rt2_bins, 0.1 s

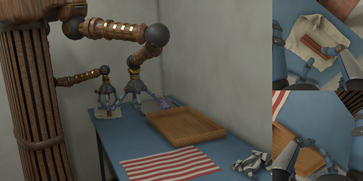R 395 -294 186, 0 0 -100, 42 91 0, 26, tips 0 -24 179, 146 0 157, 0 22 179, -146 0 157. L 514 221 61, 0 1 -100, -82 57 0, 40, tips 0 30 178, 144 0 159, 0 -30 178, -146 0 158. Base. Camera -580 -1548 725, 59 76 -26, 77 -63 -8

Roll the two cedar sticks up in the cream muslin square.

0 133 142 125 128 128 127 207 128 128 128 128 128 128 128 128 128 128 128 128 132 130 129 128 128 117 207 128 127 127 127 128 129 128 131 127 128 128 128 128 128 128
